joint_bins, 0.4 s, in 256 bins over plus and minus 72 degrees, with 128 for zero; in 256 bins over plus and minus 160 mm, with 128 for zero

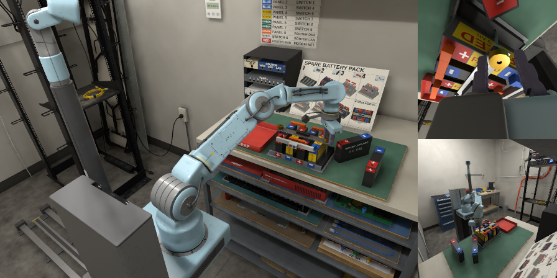R joints 6 66 -44 44 11 96 -18, 716 -236 133, 0 0 -100, -72 -69 0, 36. Torso joints 580. Base. Camera -374 -525 836, 64 54 -54, 60 -80 -9

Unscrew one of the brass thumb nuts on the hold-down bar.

129 135 113 119 137 139 204 127 128 128 128 128
